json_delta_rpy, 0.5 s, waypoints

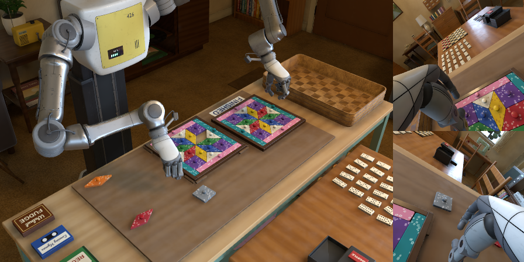R 596 -171 55, 1 0 -100, 97 -25 1, 10, tips 17 32 122, 18 70 124, 7 46 80, -11 43 71. L 617 369 142, 0 -1 -100, -100 -9 0, 11, tips 17 -32 122, 18 -70 124, 7 -47 80, -11 -44 71. Base. Camera 1460 -905 1092, -57 56 -60, 70 71 0

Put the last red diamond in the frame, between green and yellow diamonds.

{"right": {"position": {"x": 49.4, "y": -174.0, "z": -3.3}, "rotation": {"roll": -0.4, "pitch": 0.4, "yaw": -0.5}, "thumb": {"thumb_x": -0.3, "thumb_y": 0.5, "thumb_z": 0.0}, "index": {"index_x": -0.2, "index_y": 0.2, "index_z": -0.1}, "middle": {"middle_x": -0.1, "middle_y": 0.2, "middle_z": -0.5}, "ring": {"ring_x": 0.0, "ring_y": -0.1, "ring_z": -0.8}}, "left": {"position": {"x": -0.1, "y": -0.8, "z": 0.3}, "rotation": {"roll": 0.1, "pitch": 0.0, "yaw": 0.0}, "grip": 0.11, "thumb": {"thumb_x": 0.3, "thumb_y": -0.2, "thumb_z": 0.0}, "index": {"index_x": -0.1, "index_y": 0.4, "index_z": -0.1}, "middle": {"middle_x": 0.0, "middle_y": -0.3, "middle_z": -0.3}, "ring": {"ring_x": 0.0, "ring_y": -0.2, "ring_z": -0.5}}, "base": {"forward": 0.0, "left": -0.1, "turn_left": 0.0}}
